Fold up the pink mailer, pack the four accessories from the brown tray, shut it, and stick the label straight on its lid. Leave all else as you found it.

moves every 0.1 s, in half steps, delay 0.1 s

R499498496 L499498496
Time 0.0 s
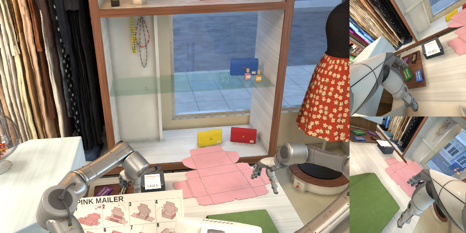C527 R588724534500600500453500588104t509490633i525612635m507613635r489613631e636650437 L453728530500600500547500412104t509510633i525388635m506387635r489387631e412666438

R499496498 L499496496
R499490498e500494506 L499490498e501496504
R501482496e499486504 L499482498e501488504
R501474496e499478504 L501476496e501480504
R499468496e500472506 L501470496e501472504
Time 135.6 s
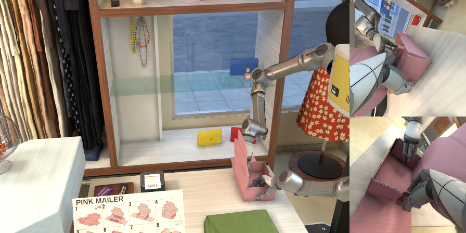C527 R588771625485599499475496403000t518541621i520554622m507549566r489547560e625677721 L594771573447585504503506400024t517460632i525419636m507421635r489425631e665687486

Rt503528486 Lt499483493i499516496m500504499r500502500
Rt503528486 Lt499489496i499511498m500503499r500501500
Rt503528486 Lt500498499i499502500m500501500r500500499
Rt503528486 Lt500501500i499499500m500499500r500499500
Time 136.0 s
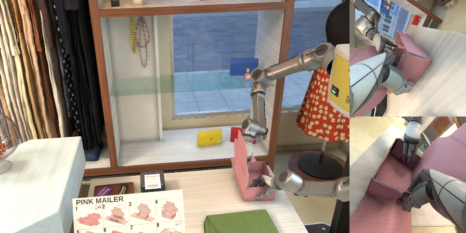C527 R588771625485599499475496403000t518541621i520554622m507549566r489547560e625677721 L594772573447585504503506400023t517460632i526419636m507422635r489426631e665687486

Rt503528486 Lt500501500i500499500m500499500r500499500
Rt503528486 Lt500501500i500499500m500499500r500498500
Rt503528486 Lt500501500m500499500r500498500
Rt503528486 Lt500501500m500498500
Rt503528486 Lt500501500
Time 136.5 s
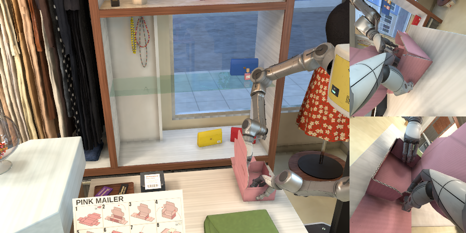C527 R588771625485599499475496403000t518541621i520554622m507549566r489547560e625677721 L594771573447585504502506400029t517462632i526416636m507419635r489423630e665687485

Rt503528486 Lr500501500
Rt503528486 Lm500501500
Rt503528486 Lm500502500
Rt503528486 Lm500503500
Rt503528486 Lm500502500
Rt503528486 Lt499506502i499502499m500499500r500501501
Rt503528486 Lt499503502r500503501
Rt503528486 Lr500504501
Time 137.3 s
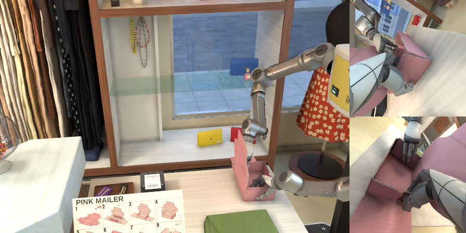C527 R588771625485599499475496403000t518541621i520554622m507549566r489547560e625677721 L594771573447585504502506400032t516466633i525416636m507419635r489424631e665687486

Rt503528486 Lt500498500i499500500r500499500
Rt503528486 Lt500497500
Rt503528486
Rt503528486 Lt500498500
Rt503528486 Lt500497500i501500500
Rt503528486
Rt503528486 Lt500497500
Rt503528486 Lt500497500
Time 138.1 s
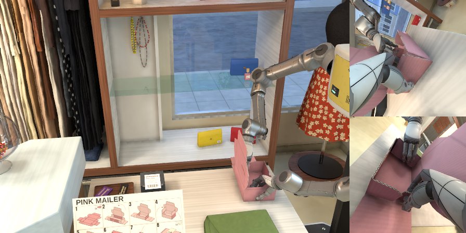C527 R588771625485599499475496403000t518541621i520554622m507549566r489547560e625677721 L594771573447585504503506400029t516462634i525415635m507418635r489423631e665687485

Rt503528486 Lt500500499i500501500r500498500
Rt503528486 Lt501491496i499507499m499503499r500499500
Rt503528486 Lt502482493i499512499m499506499
Rt503528486 Lt502478491i499515498m500508498r500502499
Rt503528486 Lt502479492i499513498
Rt503528486 Lt501480492r500503499
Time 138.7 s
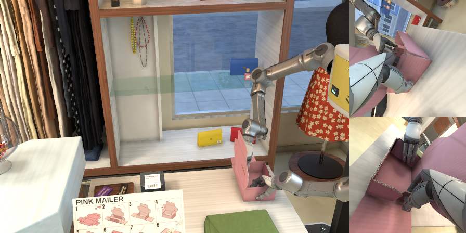C527 R588771625485599499475496403000t518541621i520554622m507549566r489547560e625677721 L593772572447585504503506400023t517458633i525418635m506421635r489422631e665687485

Rt503528486 Lt501480492
Rt503528486 Lt501481492i499512498m499506499r500502500
Rt503528486 Lt501480492
Rt503528486 Lt501480492
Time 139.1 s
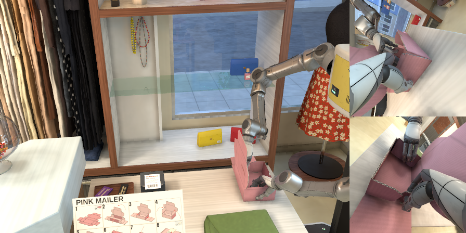C527 R588771625485599499475496403000t518541621i520554622m507549566r489547560e625677721 L593772572447585504503506400021t517457633i525419635m507421635r489425630e665687485

Rt503528486 Lt501480492
Rt503528486 Lt501480492r500500501
Rt503528486 Lt501481492
Rt503528486 Lt500481492r500499500
Rt503528486 Lt500481492r500499500
Rt503528486 Lt500481492r500498500
Rt503528486 Lt500481492r500501500
Rt503528486 Lt500481492m500505498
Rt503528486 Lt500481492
Rt503528486 Lt500481492r500499500
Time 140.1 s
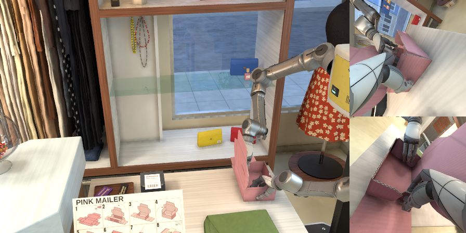C527 R588771625485599499475496403000t518541621i520554622m507549566r489547560e625677721 L594772572447585504503506400020t517457633i525420635m506422634r489424631e665687485

Rt503528486 Lt500481492
Rt503528486 Lt499481492
Rt503528486 Lt499481493r500501500
Rt503528486 Lt499481493
Rt503528486 Lt499481493
Rt503528486 Lt499488495i499507498m500503499
Rt503528486 Lt500497499i500502500m500501500
Rt503528486 Lt500501500i500499500m500499500r500499500
Rt503528486 Lr500498500
Rt503528486 Lt500500499i500499500m500499500
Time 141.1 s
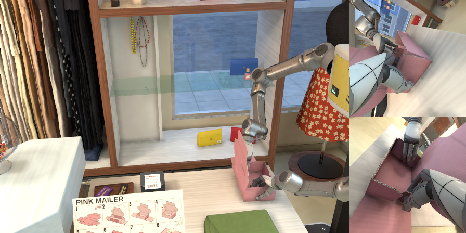C527 R588771625485599499475496403000t518541621i520554622m507549566r489547560e625677721 L594771572447585504503506400025t517460634i525418635m506421635r489424631e665687485

Rt503528486 Lm500499500r500498500
Rt503528486 Lr500499500
Rt503528486 Lr500501500
Rt503528486 Lt500498500r500502500
Rt503528486 Lr500503500
Rt503528486 Lt500497500
Rt503528486
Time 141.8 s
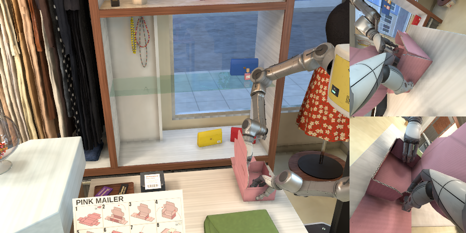C527 R588771625485599499475496403000t518541621i520554622m507549566r489547560e625677721 L594771573447585504503506400027t517461634i525417635m506420635r489424631e665687485

Rt503528486 Lt501497499
Rt503528486 Lt499503500m500502500r500503500
Rt503528486 Lm500504501r500505500
Rt503528486 Lt499504501r500501500
Rt503528486 Lt500501500i500501500m500499500r500498500
Rt503528486 Lt501491497i499506499m500501499
Rt503528486 Lt502481493i499512498m500505498
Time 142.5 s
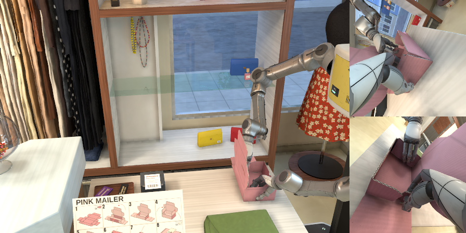C527 R588771625485599499475496403000t518541621i520554622m507549566r489547560e625677721 L594771573447585504502506400029t516464634i525417635m506421635r488425632e665687486

Rt503528486 Lt502478491i499514497m500507498r500500499
Rt503528486 Lt501481492r500501499
Rt503528486 Lt501482493i499512498m500506498r500504499
Rt503528486 Lt501483493r500503500
